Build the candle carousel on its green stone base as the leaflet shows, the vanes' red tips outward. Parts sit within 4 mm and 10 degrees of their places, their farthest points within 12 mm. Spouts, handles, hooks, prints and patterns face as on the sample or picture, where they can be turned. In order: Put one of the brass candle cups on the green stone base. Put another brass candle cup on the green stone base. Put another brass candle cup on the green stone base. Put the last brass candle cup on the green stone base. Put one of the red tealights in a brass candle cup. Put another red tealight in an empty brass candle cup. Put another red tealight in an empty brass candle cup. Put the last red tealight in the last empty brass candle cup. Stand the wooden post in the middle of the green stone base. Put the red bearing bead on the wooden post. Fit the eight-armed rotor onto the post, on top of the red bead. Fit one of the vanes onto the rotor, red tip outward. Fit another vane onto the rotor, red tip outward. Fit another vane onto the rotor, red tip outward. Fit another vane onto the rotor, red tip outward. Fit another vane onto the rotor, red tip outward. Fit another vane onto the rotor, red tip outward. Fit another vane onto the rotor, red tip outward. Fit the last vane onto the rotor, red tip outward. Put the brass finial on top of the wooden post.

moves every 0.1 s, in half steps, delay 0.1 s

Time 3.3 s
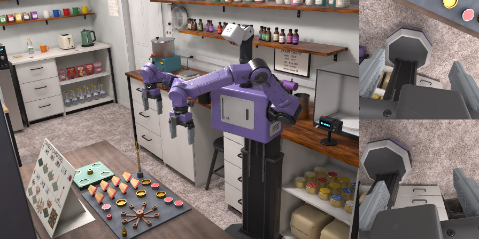C522 R452669706500600500426500568094e473650779 L491670615500600500426500568094e574599620

hold
R500494500 L500494500
R500480500e500482500 L500480500e500482500
R500462500e500464500 L500462500e500464500
R500446500e498448498 L502446500e500448500
R502438500e498444498 L502438500e502444500
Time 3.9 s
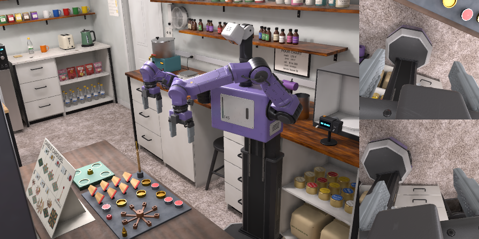C522 R452665706500600500426500568094e473645779 L491666615500600500426500568094e574595620

R502440500e498446498 L502440500e500444500
R502452500e502446502 L500452500e498446500
R500472500e504462503 Le498462500
R500488500 L500490500
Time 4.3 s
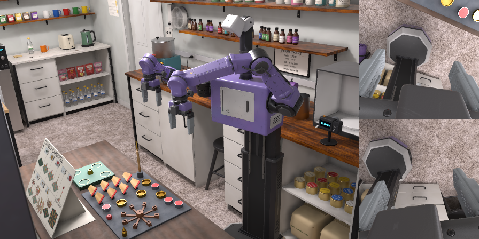C522 R452657706500600500426500568094e473638779 L492657615500600500426500568094e574588620

hold
hold
L516498493
L534498482500496500500
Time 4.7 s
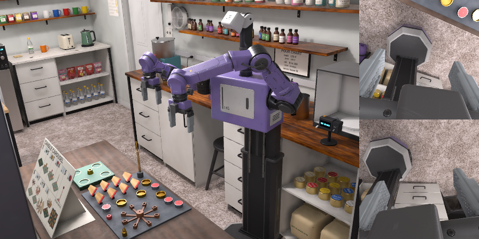C522 R452655706500600500426500568094e473636779 L492656615500600500426500568094e574585620

L562498468500492500500
L586498456500488500500
R502498498 L604498450500486500500
L616498444500484500500e599466477
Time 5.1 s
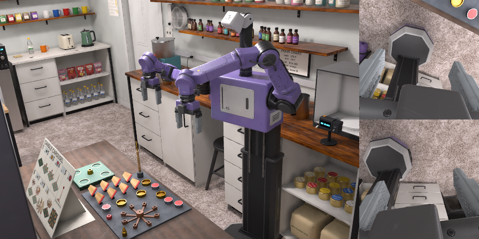C522 R452655706500600500426500568094e473636779 L504656608500600500423500563094e585580618

L620500443500482500500e602472478
L620500443500482498500e604478480
L620500443500482498500
L617500444500482498500e604496478
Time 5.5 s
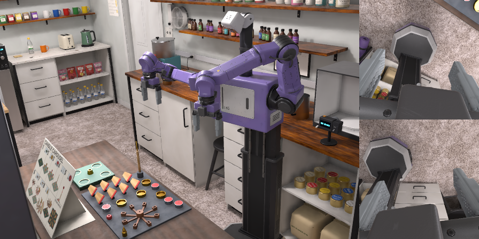C522 R452655706500600500426500568094e473636779 L524656599499600500417500555094e602575614

L606500448500484498500e601510465
L591500455500486498500e593522454
L568500465500490498500e574524458
L546500475e553522468
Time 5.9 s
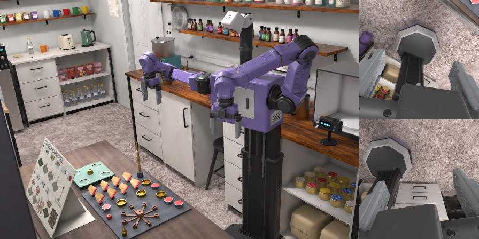C522 R452655706500600500426500568094e473636779 L538656592500600500413499549094e615577610

L525500487
hold
hold
hold
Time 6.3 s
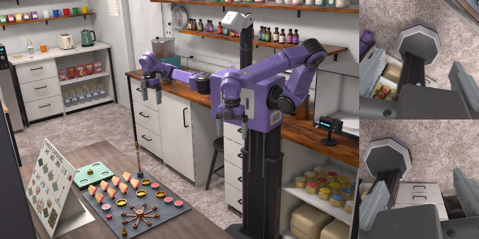C522 R452655706500600500426500568094e473636779 L543656589500600500412500547094e622579606

hold
hold
hold
hold
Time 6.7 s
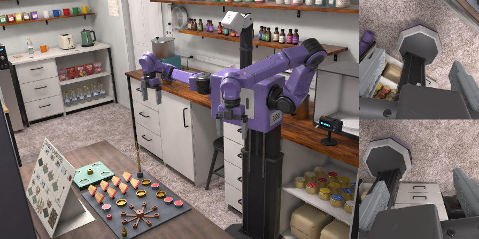C522 R452655706500600500426500568094e473636779 L543656589500600500412500547094e622579606

B500500504
B500500510
B500500518
L502500498 B500500525
B500500532
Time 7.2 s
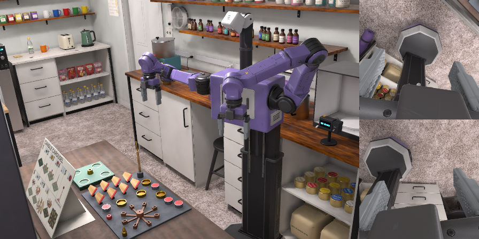C522 R452655702500600500424500565094e469636774 L546656588500600500410500544094e626579608

R500500498 L502500498 B500500539
R500500498 L502500498 B500500545
B500500551
B500500557
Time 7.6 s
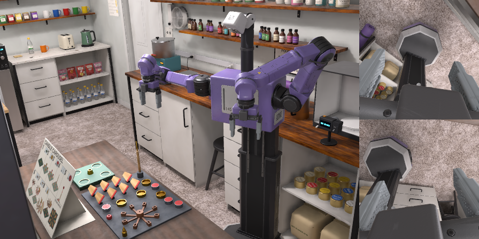C522 R452655686500600500417500555094e460636759 L560656585500600500406500533094e637579614

L502500500 B500500562
R502500498 B500500567
L502500500 B500500571
B500500576
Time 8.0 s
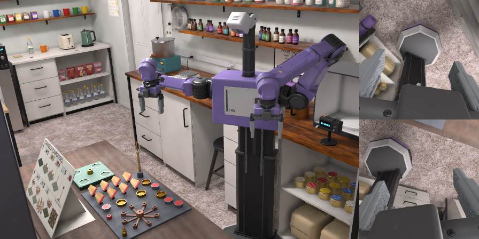C522 R457655662500600500408500539094e451636734 L582656583500600500401500515094e653579627

R500498498 L502500500 B500500579
B500500582
B500500584
B500500585
